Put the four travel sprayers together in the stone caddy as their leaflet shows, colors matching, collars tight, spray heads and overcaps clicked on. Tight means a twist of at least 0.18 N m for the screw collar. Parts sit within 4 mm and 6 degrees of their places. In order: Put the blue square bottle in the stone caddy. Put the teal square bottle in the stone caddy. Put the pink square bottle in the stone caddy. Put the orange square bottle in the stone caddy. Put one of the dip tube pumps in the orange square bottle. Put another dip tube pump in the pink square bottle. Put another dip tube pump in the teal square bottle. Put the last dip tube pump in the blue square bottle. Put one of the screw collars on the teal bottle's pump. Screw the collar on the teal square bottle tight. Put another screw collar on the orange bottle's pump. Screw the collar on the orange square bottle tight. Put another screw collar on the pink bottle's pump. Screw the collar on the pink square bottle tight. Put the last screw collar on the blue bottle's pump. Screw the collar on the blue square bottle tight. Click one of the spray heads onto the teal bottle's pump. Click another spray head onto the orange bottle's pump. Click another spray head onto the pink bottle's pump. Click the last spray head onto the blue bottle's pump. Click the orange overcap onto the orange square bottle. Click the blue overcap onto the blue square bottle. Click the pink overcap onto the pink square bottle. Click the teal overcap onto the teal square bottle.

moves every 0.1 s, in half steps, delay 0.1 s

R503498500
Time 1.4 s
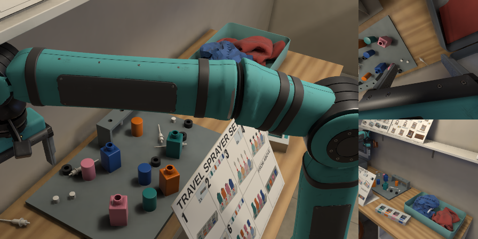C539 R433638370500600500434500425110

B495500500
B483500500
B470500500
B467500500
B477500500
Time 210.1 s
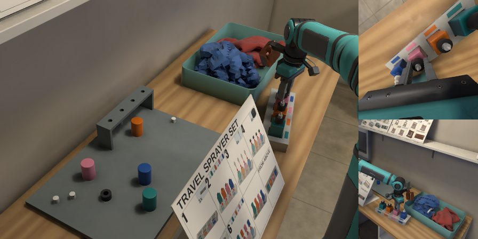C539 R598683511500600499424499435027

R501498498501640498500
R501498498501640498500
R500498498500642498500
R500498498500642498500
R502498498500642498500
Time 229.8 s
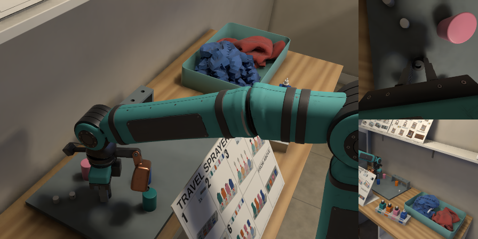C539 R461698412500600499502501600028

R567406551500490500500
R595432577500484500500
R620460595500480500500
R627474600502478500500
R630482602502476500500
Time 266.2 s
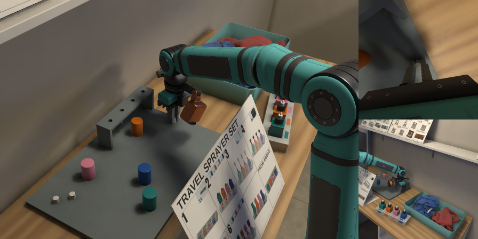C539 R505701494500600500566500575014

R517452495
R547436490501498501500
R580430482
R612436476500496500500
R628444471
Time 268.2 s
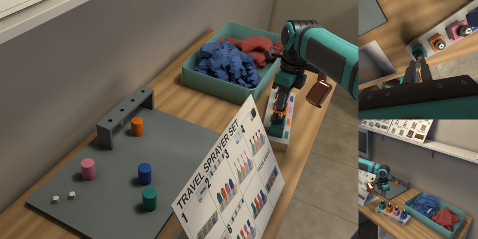C539 R587669477500600500561500579014

hold
hold
hold
R502510499
R502522499
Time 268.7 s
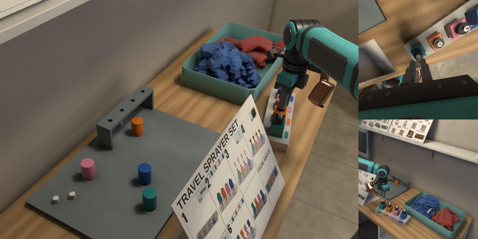C539 R588669477500600500561500579014

R500526497
R500522497
R500516497
R500512497
R500508497
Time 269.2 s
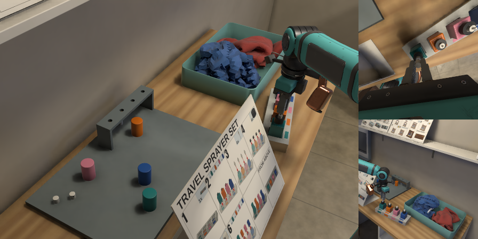C539 R588674477500600500561500579014

R500506497
R500506497
R500506497
R500506497
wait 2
R500512497
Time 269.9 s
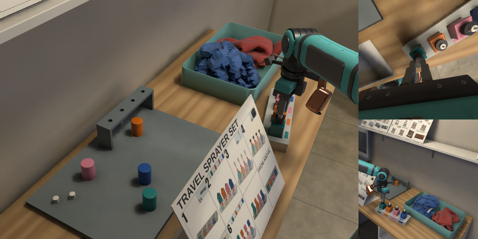C539 R588675477500600500561500579014

R500518497
R500524497
R500526497
R500528497
R500524497
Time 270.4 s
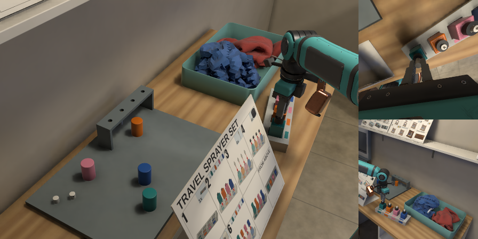C539 R588677477500600501561500579014

hold
R500518497498498501500
R500508497
R500498497
R500490497
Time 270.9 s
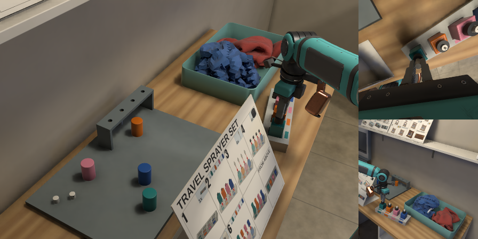C539 R588677477500600500560500580014

R502482499
R502480499
R500482497
R500490497
hold
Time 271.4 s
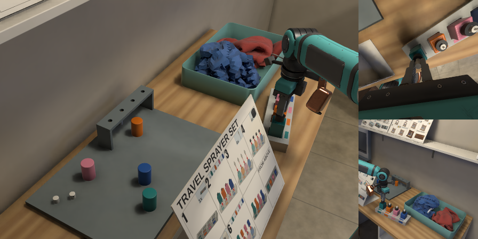C539 R588675477500600500560500580014

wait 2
R500506497
R500514497
R500516497
R500510497500500500524
hold
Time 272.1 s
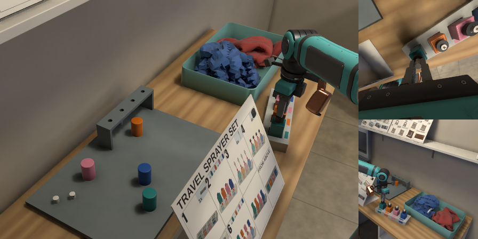C539 R588677477500600500560500580014

hold
hold
R502500499
R502512499500496500500
R502524499500490500500
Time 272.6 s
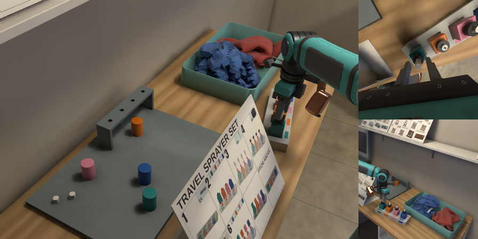C539 R588677477500600500560500580038

R499530498500486500500
R499526498500486500500
R499520498502490499500
R501514497502492499484
R501508497
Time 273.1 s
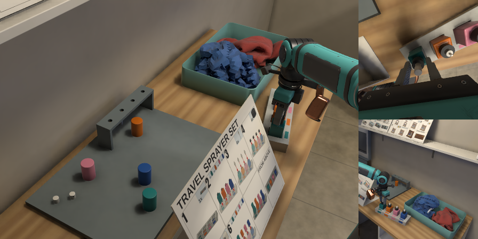C539 R588683478500600500553500585038

hold
hold
R501502497500508500493
R501502497500546500504
R501502497500588500500
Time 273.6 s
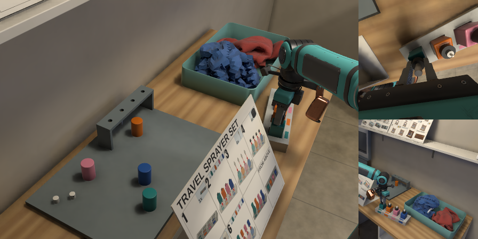C539 R588683478500600500554500584028

R500502497498600501500
R500502497499586501500
R501500498500562500500
R501500498500542500500
R501500498500530500500
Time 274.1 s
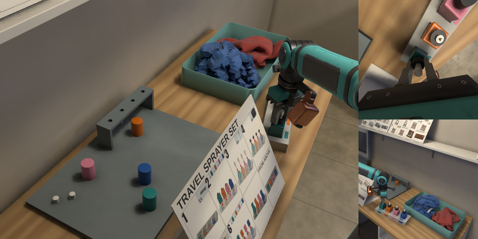C539 R588684477500600500591500542029

R501500498500522500500
hold
hold
hold
hold
